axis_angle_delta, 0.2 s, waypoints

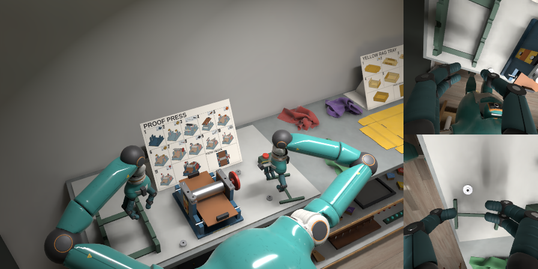R 337 -365 91, 1 -1 -100, 98 -22 1, 46, tips 0 -32 130, 12 31 131, -12 31 131. L 411 181 213, -1 0 -100, 14 -99 0, 36, tips 0 27 146, 12 -26 147, -12 -26 147. Base. Camera -371 443 1177, 65 -42 -63, -54 -84 0

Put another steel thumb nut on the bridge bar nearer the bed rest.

right position: -0.3 1.4 -5.0; rotation: 0.95 -0.09 0.29 0.2; gripper: 3.7; thumb: 0.0 0.5 -0.1; index: 0.0 -0.4 -0.1; middle: 0.0 -0.4 -0.1
left position: 0.0 0.1 -0.1; rotation: -0.90 -0.15 -0.41 0.6; thumb: 0.0 -0.1 0.0; index: 0.0 0.0 0.0; middle: 0.0 0.0 0.0
base: 0.0 0.0 0.0
